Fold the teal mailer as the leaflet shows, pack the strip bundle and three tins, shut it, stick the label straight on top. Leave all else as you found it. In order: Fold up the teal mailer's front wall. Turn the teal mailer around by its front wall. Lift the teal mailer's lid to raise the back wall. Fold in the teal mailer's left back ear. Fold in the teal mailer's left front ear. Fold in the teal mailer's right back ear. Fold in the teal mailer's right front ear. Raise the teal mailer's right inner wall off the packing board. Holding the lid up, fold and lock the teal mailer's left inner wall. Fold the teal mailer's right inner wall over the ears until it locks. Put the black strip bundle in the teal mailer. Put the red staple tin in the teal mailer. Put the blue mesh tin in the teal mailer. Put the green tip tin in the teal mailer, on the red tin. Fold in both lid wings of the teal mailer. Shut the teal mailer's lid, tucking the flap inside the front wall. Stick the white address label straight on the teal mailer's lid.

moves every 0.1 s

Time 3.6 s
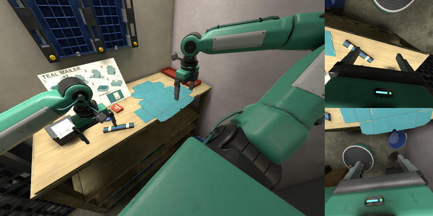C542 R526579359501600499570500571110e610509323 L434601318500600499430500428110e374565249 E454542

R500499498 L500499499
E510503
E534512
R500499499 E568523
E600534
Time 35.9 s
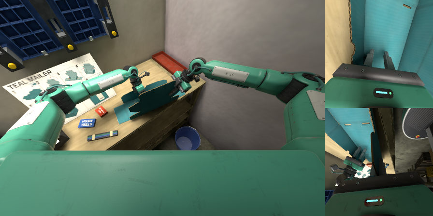C557 R507625353443581486547519414002e618572315 L470658369532592478541466416030e388592314 E500557

R476505537490501495500 L500510497
R478512535494502498500
R483515526499502500500
R488513516502502501500
R494505505
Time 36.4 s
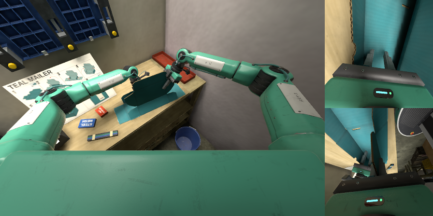C557 R499629368449582475548503412002e600574325 L470658369533592477541465416030e389593314 E500557

R499497497
R504489488503501502500
R508484479504501502500e525489490
R513487469
R517492462504501502500 L500509497500500500530
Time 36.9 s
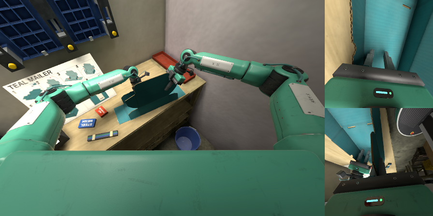C558 R504625359447582478547507412002e610571320 L470659369533592477541464416030e389593314 E500557

R517500463506500503500 L501506497502500501500
R515506469508499504500 L504501497504499502500
R511507477510499505500 L506497498510498502500
R508505485511498506500 L510492497516497500536
R505501488511498506500 L511493493522496494500
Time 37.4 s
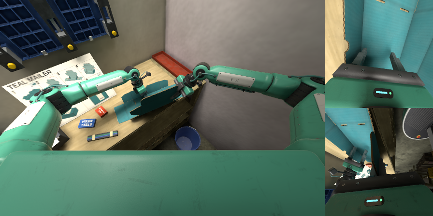C558 R511627344439579493545527415002e627573306 L474656367531595492544479413081e385591312 E500557

R503499491510499506500 L509498490524496489500
R501499495506500504500 L506505491520497489500
R500500499502500501533 L505511494515498492500
L503514497508499496500
L501512498
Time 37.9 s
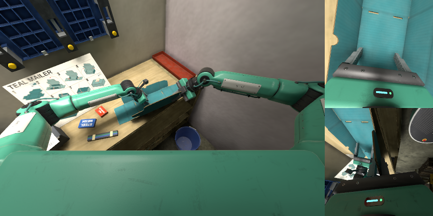C558 R512627343435576500543537418024e631574303 L477659364544587523547500412095e375597301 E500557

R506500502 L500508499
R514499507
R526499515
R537498522
R547498527
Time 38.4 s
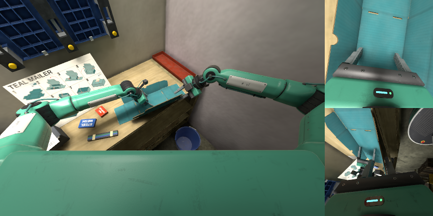C557 R522626350435576500543537418035e635574299 L477659364545586523547499412095e375597301 E500557

R549503530498499500525e511497488
R533522530491496500500
R513542528485492500500
R499549523483490500500
R495545518484491500500
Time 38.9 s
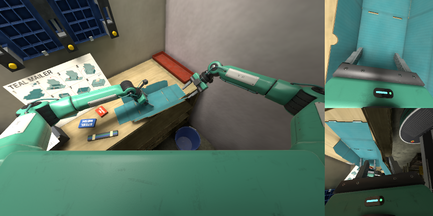C558 R536641365435573479552522417060e627581304 L477659364545586523547499412095e375597301 E500557

R495532511489494499500
R497519506494497499500
R499509502
hold
R500500500500500499500
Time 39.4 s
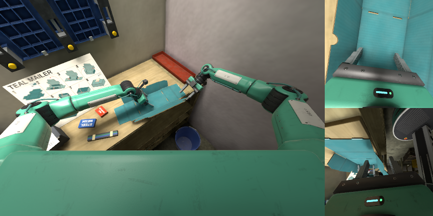C558 R535651368437571467557513419060e617586311 L477659364545586523547499412095e375597301 E500557

hold
R500500500500500500500
hold
L500508500500500501500
R501499500 L501508500
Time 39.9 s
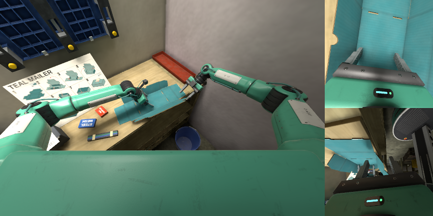C557 R535651369437571467557512419060e617586311 L477660364545586523547499412095e375597301 E500557

R503499499 L503508500 B500500502
R506500499500501500500 L506508501500501501500 B500500505
R508500498 L508508501 B500500507
R510500498500502500500 L510508501500501501500 B499501508
R511499497500502500500 L512508502500502501500 B499501510
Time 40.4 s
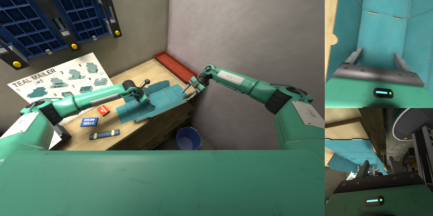C558 R539651368437571469555512417060e620586309 L481659365546586522545499410095e377598303 E500557

R513499496500502500500 L514508501500502501500 B500501512
R515499496500503500500 L515508501500502501500 B500500513
R517500496500503500500 L517508502500503501500 B499501514
R518500495500503500500e512496491 L519508502500503501500 B499501516
R519500495500504500500e513495490 L521508501500503501500 B499501518
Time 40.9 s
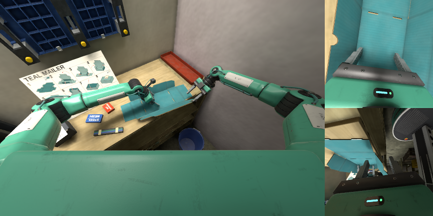C557 R548650366435571472550512414060e627585303 L489659366547586519539499408095e384599308 E500557

R521500495500504500500 L522508501500503501500 B500501519
R523500493500504500500 L524508501500504501500 B500501520
R523500492500504500500 L525508501500504501500 B499501521
R524500491500504500500 L526508501500504501500 B499501522
R524499491500505500500 L526508500500504501500 B499502523
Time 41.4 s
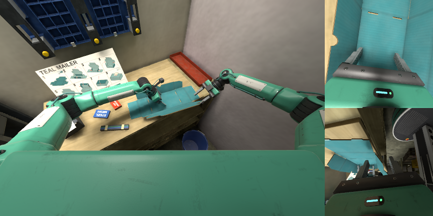C557 R560651362433571478543513411060e636583295 L502659367548586515532499405095e394600313 E500557

R525499491500505500500 L527508499500504501500 B499502524
R525500490499504500500 L527508499500504501500 B499501524
R525500489499504500500 L527508498500504501500 B499501524
R526500488500505500500 L528508498500504501500 B499501524
R525500488500505500500 L528508497500504501500 B499502524
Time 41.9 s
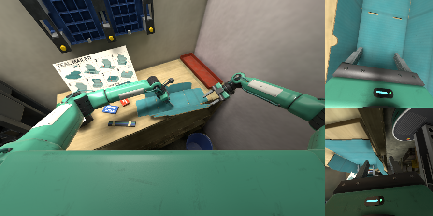C557 R574651356431571484535512407060e644580284 L516659366550586511523499403095e406602318 E500557

R525500488500505500500 L528508496500504501500 B499502524
R524500487500505500500 L527508496500504501500 B499501524
R523499487500505500500 L526508495500504501500 B499501524
R523499487500505500500 L526508495500504501500 B499501524
R521499487500504500500e510490483 L525508495500504501500 B499501522
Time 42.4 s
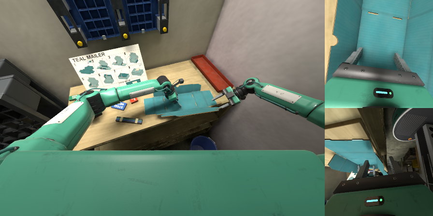C557 R587650349430571490526512404060e651577272 L530659365550586507514499401095e418602321 E500557

R520500487500504500500 L523508494500504501500 B499501521
R519500488500504500500 L523508494500504501500 B499502520
R518500488500503500500 L521508494500503501500 B500502519
R517499488500503500500 L520508494500503501500 B500501518
R515499489500504500500 L518508494500503501500 B499501517
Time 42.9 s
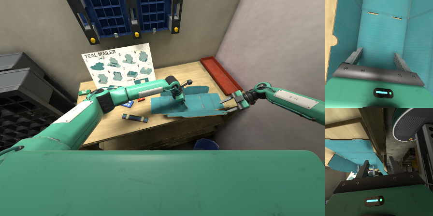C557 R597650343430571495520512403060e655572263 L542659362551586503507499400095e429602323 E500557

R514500490500503500500 L516508495500503501500 B499501516
R512500490500503500500 L514508494500502501500 B499501514
R510499492 L512509495500502501500 B500500512
R509499493500502500500 L510509495 B500500510
R508499494 L509509496500501501500 B500500509
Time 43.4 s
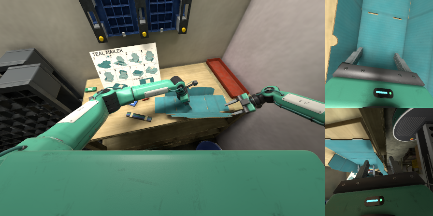C557 R603651338429571498515513402060e657569258 L549659360551586501502499400095e435602323 E500557

R506500495500501500500 L507509496500501501500 B499501507
R504499496500501500500 L505509497 B500501505
B500500503
R500500499 L500509498500500501500
hold
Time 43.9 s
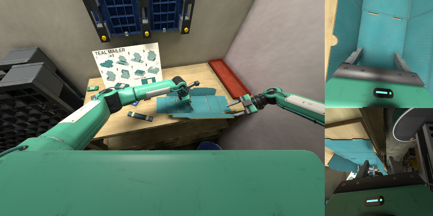C557 R604651337429571499514513402060e657568256 L551659360551586500501499400095e437602323 E500557

hold
hold
R494502499 L499505500500500500500
R487505498 L499509500
R477510496 L499510500
R469514497500500500495
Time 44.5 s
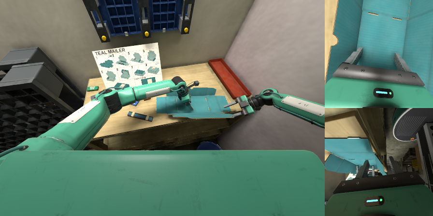C557 R599653336429571499514512402060e657570257 L551659360552585500501499400095e437602323 E500557

R475512509
R484505521
R492496528
R493490529
R486487527
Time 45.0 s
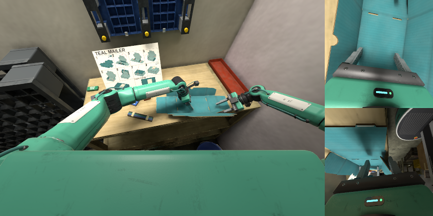C557 R591654347429571499514513402055e653575267 L551659360552585500501499400095e437602323 E500557

R478487522500500500490
R472491515
R469497506500500500472e494502513
R470504493
R474508484
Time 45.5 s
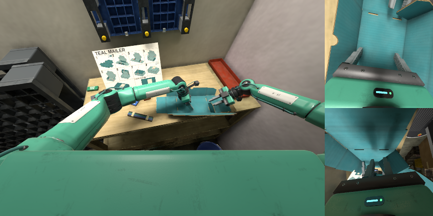C557 R577651352429571499514512402025e650577274 L551659360552585500501499400095e437602323 E500557

R483509483
R491507488
R501504497500500499500
R510500506500500498500
R523496517500500496500
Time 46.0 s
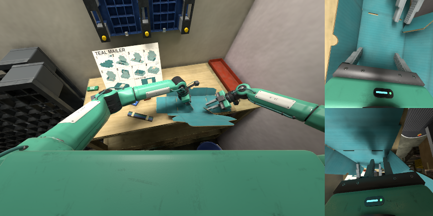C557 R574654348430572499514512402025e650577273 L551659360552585500501499400095e437602323 E500557

R534495524500500494500
R546494526500500495500
R554494526500500496500
R555494527500500496500e494498514
R548494532500500495535e490497520
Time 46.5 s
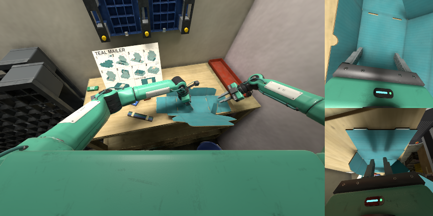C557 R599652362436577499515511402025e648576277 L551659360552585500501499400095e437602323 E500557

R527496544500500491500e480499535
R503499553500500486500
R474507540500500488500
R458515517501500494495
R466517494
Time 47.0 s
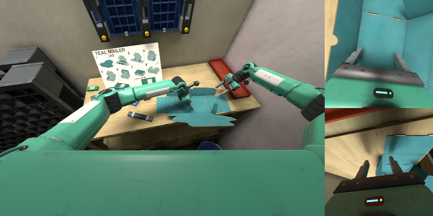C558 R597654381449586499517508402055e638577294 L551659359552585500501499400095e437602322 E500557

R483512480
R495504471
R498499468
R491495469
R480493473499500500490
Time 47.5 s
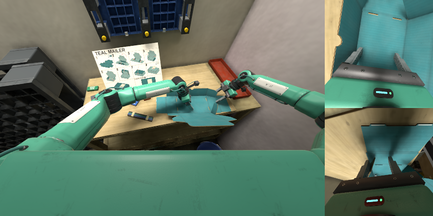C557 R592656367450586500516509402055e645576284 L551659360552585500501499400095e437602323 E500557

R471495481
R466497491500500500474
R467500505e490502516
R471503516
R480504518
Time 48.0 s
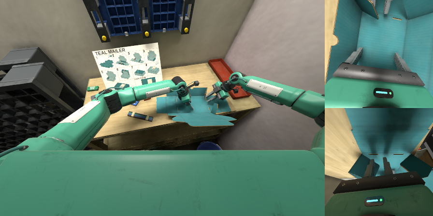C557 R576655365450587500516509402025e643576288 L551659360552585500501499400095e437602323 E500557

R488504513
R495500503
R499497493
R502494482
R502493475
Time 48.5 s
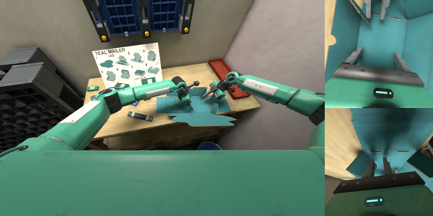C557 R573655365450587500516509402025e643576288 L551659360552585500501499400095e437602322 E500557

R502493475
R501494480 L499509499
R496496489 L497505499
R489498498499500500540 L495497498
R478499502498503500540 L488482498
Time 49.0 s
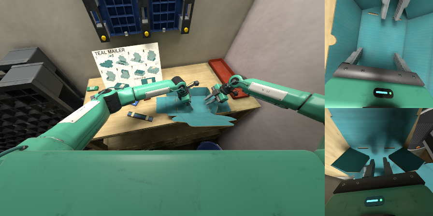C558 R572653356450587499516509402029e646574282 L550659359552586500501499400095e435602322 E500557

R470500502497506500540 L482465497500500500460
R467502502495509500500 L472454496500500500460
R469505502494510500526e486503520 L464452496500500500460
R480512501496507500500e488506515 L453464492500500500473
R491517500 L445481486
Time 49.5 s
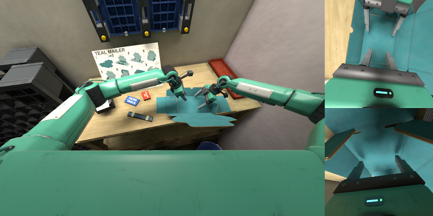C558 R558656358450586499502500400095e640576290 L534639357552586501502500400040e417593324 E500557

R497517499500501500500 L440495482
R499512499 L439504478500501500500
R500510499 L444514472501503496500
L454521469503505492520
L472526467505507488500
